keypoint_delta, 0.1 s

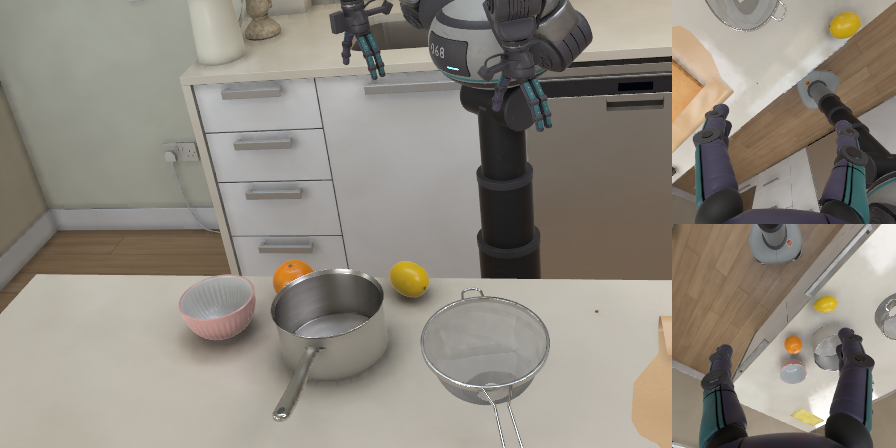R -33 489 1337, 0 100 0, 52 0 -85, 83, tips 0 -50 96, 8 49 97, -8 49 97. L 186 515 1118, 0 100 0, -52 0 85, 83, tips 0 50 96, 8 -49 97, -8 -49 97. Camera 851, -8 50 86, 99 15 0

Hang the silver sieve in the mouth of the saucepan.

R500521500 L500521500
